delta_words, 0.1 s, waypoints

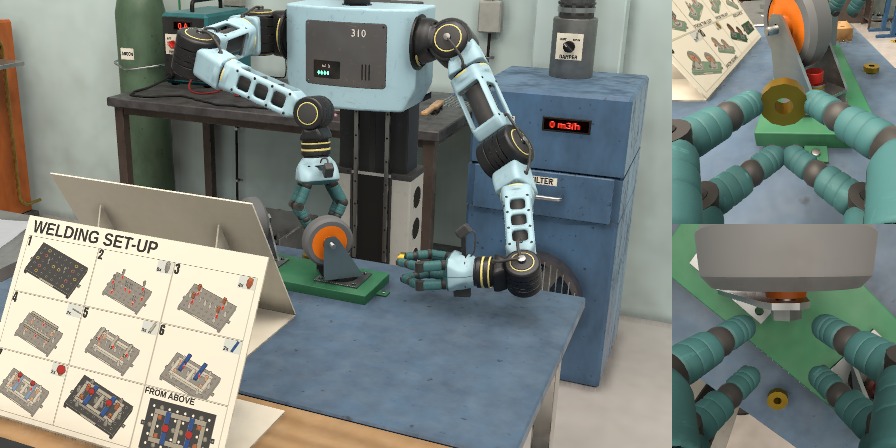R -29 570 1668, 5 99 -16, -95 0 -31, 32, tips 18 -24 131, 19 24 131, -19 24 131, -19 -24 131. L 139 622 1546, -95 9 31, 32 7 95, 21, tips 19 18 131, 19 -19 131, -19 -6 127, -19 6 127. Base. Camera 1495, 0 33 95, 100 -1 0

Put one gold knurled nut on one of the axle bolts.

R down 13 near 3 tipaway 0 open 1t500500500i500500500m500501500r500500500 L right 0 tipaway 0 close 14t500489496i499518493m500504498r500496498 B500500500
